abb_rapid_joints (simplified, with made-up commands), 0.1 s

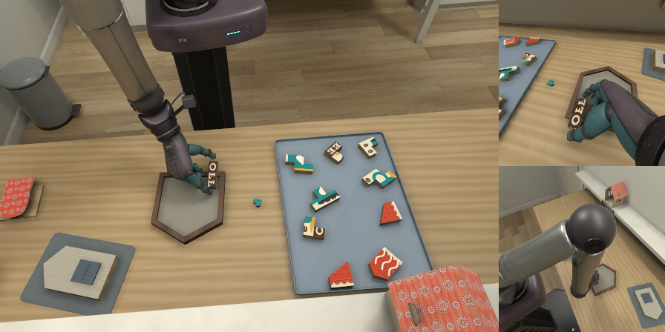R joints 27 64 -4 127 -52 -49 48, 384 -29 37, -1 58 -82, 95 -24 -18, 56, tips 15 -2 125, 15 94 126, 6 43 74, -10 40 66, -21 39 59. Torso joints 813. Base. Camera 856 9 750, -55 7 -83, 19 98 -4
MoveAbsJ [27.2,63.7,-4.2,126.8,-52.0,-49.4,48.3], v10, fine, tool0;
g_MoveTo 55.8;
Set_thumb [14.6,-1.9,124.7];
Set_index [14.8,94.5,125.7];
Set_middle [6.0,43.5,74.1];
Set_ring [-10.0,40.2,66.1];
Set_little [-21.3,38.6,59.4];
Set_torso [812.9];
Set_base [0.0,0.0,0.0];

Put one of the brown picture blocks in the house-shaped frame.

MoveAbsJ [27.3,64.8,-4.2,126.5,-51.5,-50.0,47.7], v50, fine, tool0;
g_MoveTo 55.7;
Set_thumb [14.7,-1.8,124.7];
Set_index [14.8,94.5,125.6];
Set_middle [6.0,43.9,74.7];
Set_ring [-10.1,40.3,65.7];
Set_little [-21.0,38.6,59.4];
Set_base [-0.2,0.1,0.0];
